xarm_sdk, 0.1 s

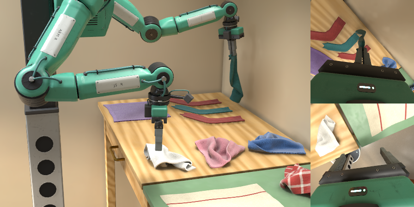R 223 -458 310, -2 1 -100, -25 -97 0, 110. L 777 212 432, 16 0 -99, 57 -82 10, 3. Base. Camera -137 -1748 846, 25 92 -30, 97 -26 0
right.set_servo_cartesian([222.9, -457.8, 309.5, 180.0, 1.4, -14.6])
right.set_gripper_position(850)
left.set_servo_cartesian([776.6, 211.8, 432.3, 174.4, -7.5, 35.4])
left.set_gripper_position(26)
base.move(0.0, 0.0, 0.0)

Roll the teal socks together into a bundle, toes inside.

right.set_servo_cartesian([223.3, -457.8, 309.4, 180.0, 1.4, -14.6])
left.set_servo_cartesian([771.6, 211.9, 412.3, 174.0, -8.0, 35.5])
left.set_gripper_position(28)
base.move(0.1, 0.0, 0.0)
